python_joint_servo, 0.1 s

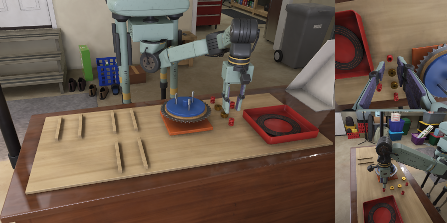R joints -49 111 78 63 75 110 -11, 798 149 86, -1 0 -100, -15 -99 0, 29. Torso joints 603. Base. Camera 1520 -257 520, -84 21 -50, 24 97 1
arm.servo_j([-0.849, 1.943, 1.354, 1.099, 1.317, 1.926, -0.188])
arm.gripper.move(0.029)
torso.move(0.603)
base.move(0.000, 0.000, 0.000)

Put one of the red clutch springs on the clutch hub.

arm.servo_j([-0.877, 1.912, 1.366, 1.153, 1.329, 1.883, -0.253])
